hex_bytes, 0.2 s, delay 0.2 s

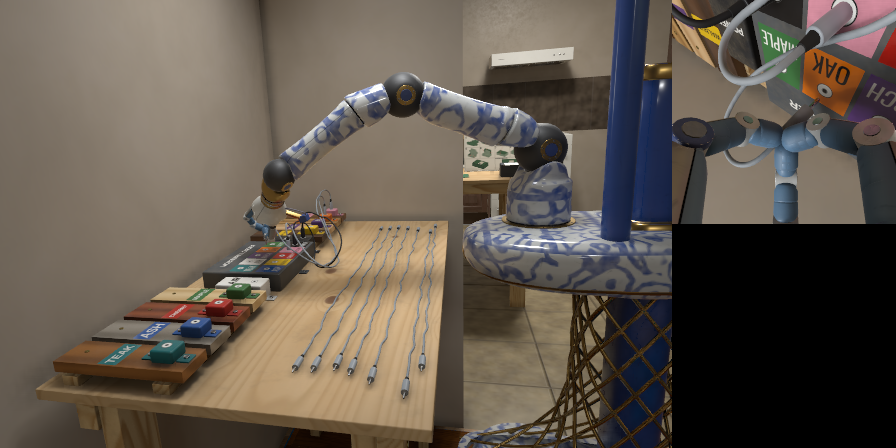R -214 294 1234, -31 66 69, -66 37 -65, 2, tips 0 -9 133, 6 4 130, -8 6 133. Base. Camera 395, -1 23 97, 100 6 0

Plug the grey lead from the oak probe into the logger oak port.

817822842800800800FFF800800800800800800800800800800800800
